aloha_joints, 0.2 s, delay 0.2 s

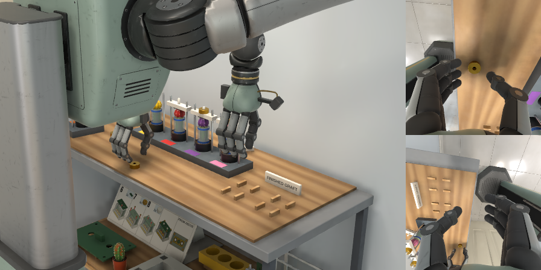R joints 110 31 -112 138 -70 5 2, 339 -128 1059, -4 -2 -100, -98 -21 4, 44, tips 0 -32 145, 23 29 146, 0 30 147, -23 29 146. L joints 88 63 -122 120 -61 -15 -37, 369 318 896, -3 -1 -100, 100 0 -3, 48, tips 0 35 145, 23 -31 147, 0 -31 147, -23 -31 147. Torso joints 853. Base. Camera -599 -998 1578, 64 68 -36, 73 -68 1
[1.539, 1.091, -2.128, 2.090, -1.071, -0.262, -0.643, 0.38, 0.000, 0.035, 0.145, 0.023, -0.031, 0.147, 0.000, -0.031, 0.147, -0.023, -0.031, 0.147, 1.919, 0.544, -1.952, 2.408, -1.228, 0.095, 0.035, 0.35, 0.000, -0.032, 0.145, 0.023, 0.029, 0.146, 0.000, 0.030, 0.147, -0.023, 0.029, 0.146, 0.853, 0.000, 0.000, 0.000]

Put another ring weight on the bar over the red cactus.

[1.513, 1.077, -2.131, 2.064, -1.045, -0.272, -0.658, 0.35, 0.000, 0.031, 0.145, 0.023, -0.030, 0.147, 0.000, -0.030, 0.147, -0.023, -0.030, 0.147, 1.919, 0.544, -1.952, 2.407, -1.228, 0.096, 0.034, 0.35, 0.000, -0.032, 0.145, 0.023, 0.029, 0.146, 0.000, 0.030, 0.146, -0.023, 0.029, 0.146, 0.853, 0.000, 0.000, 0.000]
